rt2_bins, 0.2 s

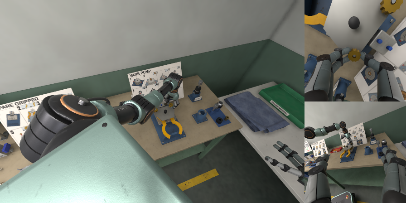R 601 -176 1147, 16 97 -16, 92 -21 -33, 126, tips 0 -75 146, 12 74 147, -12 74 147. L 597 370 971, 0 0 -100, -7 100 0, 20, tips 0 18 144, 12 -19 146, -12 -18 145. Base. Head 46 51. Camera 109 56 1701, 44 45 -77, 72 -70 0

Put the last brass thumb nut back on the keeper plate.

0 128 128 128 128 128 128 0 128 128 128 128 128 128 128 128 128 129 128 128 128 128 41 245 128 128 128 128 128 128 128 128 128 128 128 128 128 128
